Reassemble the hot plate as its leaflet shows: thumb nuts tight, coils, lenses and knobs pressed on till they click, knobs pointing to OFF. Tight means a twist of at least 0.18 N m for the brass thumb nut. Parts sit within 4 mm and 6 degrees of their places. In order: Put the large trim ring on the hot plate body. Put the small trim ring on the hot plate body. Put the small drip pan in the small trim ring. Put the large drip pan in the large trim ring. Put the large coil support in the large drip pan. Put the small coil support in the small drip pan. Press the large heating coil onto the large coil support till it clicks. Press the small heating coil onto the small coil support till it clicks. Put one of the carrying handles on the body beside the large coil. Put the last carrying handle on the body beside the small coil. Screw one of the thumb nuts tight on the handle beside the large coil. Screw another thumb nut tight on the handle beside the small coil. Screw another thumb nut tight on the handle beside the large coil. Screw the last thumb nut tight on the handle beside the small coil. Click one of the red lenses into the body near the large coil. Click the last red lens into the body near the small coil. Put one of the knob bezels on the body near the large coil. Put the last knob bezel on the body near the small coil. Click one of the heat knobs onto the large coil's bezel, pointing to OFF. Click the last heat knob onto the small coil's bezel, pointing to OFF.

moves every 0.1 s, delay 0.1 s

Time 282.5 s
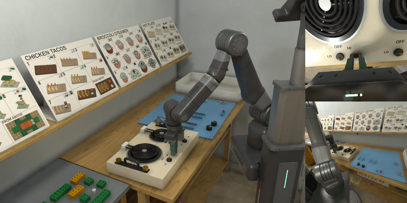C523 R517689539500600500547500588014e578561547

hold
hold
R501498501
R501499501500500500513
R501500501
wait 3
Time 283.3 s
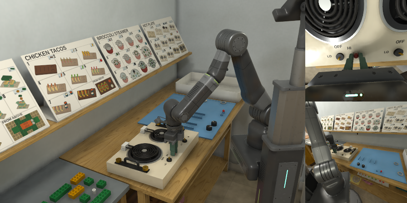C523 R517689539500600500547500588026e578561547

hold
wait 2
R501490502
R503481504
R510479514
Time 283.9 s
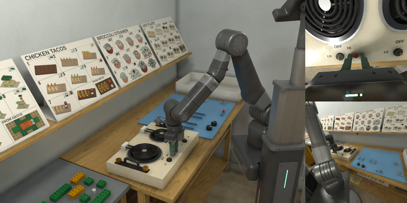C523 R517688539500600500547500588027e579560547

R518483526
R527490539
R534496548
R537500551
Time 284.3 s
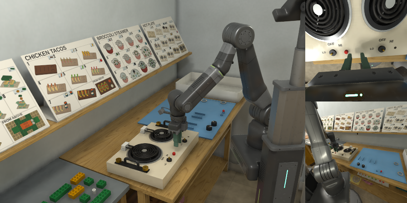C523 R524681550500600500547500588027e587554554

R537501552
R537502552
R537502552
R537502552
